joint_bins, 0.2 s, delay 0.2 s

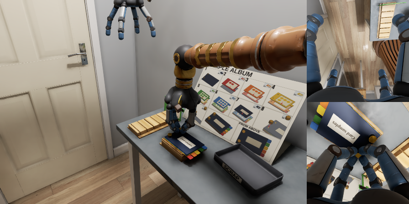R joints -3 69 -99 76 71 -76 0, 584 217 66, 0 0 -100, 13 99 0, 12, tips 0 -15 178, 16 0 178, 0 17 178, -16 1 178. L joints 82 88 -82 102 89 -99 150, 589 583 392, -1 0 -100, 64 -77 0, 195, tips 0 110 179, 110 0 179, 0 -110 179, -110 0 179. Torso joints 452. Base. Camera 122 -224 496, 53 72 -45, 80 -60 0

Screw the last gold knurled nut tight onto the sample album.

128 123 135 128 122 123 201 0 128 128 128 129 127 129 128 129 128 127 128 129 128 128 128 128 128 128 128 255 128 128 128 128 128 128 128 128 128 128 128 128 128 128 128 128
